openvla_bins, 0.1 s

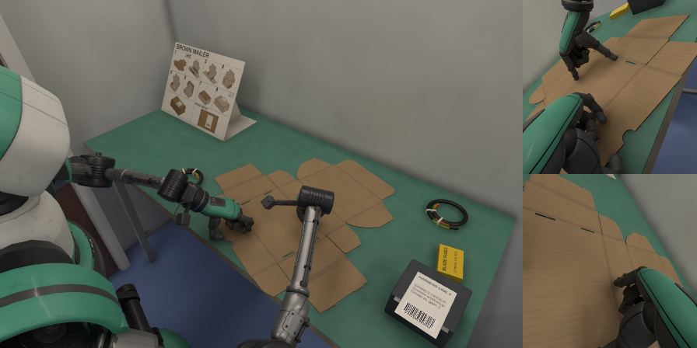R 116 137 865, 6 77 64, 6 -64 77, 77, tips 14 -15 121, 15 108 122, 6 44 74, -10 40 66, -21 39 60. L -77 170 857, 15 81 57, -97 23 -7, 29, tips 17 -16 107, 16 -77 108, 6 -43 74, -10 -40 66, -21 -39 60. Base. Camera 668, -5 -77 -63

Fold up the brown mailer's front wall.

128 128 128 128 128 128 164 128 128 128 128 128 128 128 128 128 128 128 128 128 128 128 129 127 129 128 128 128 78 128 128 128 128 128 128 128 128 128 128 128 128 128 128 128 128 128 128
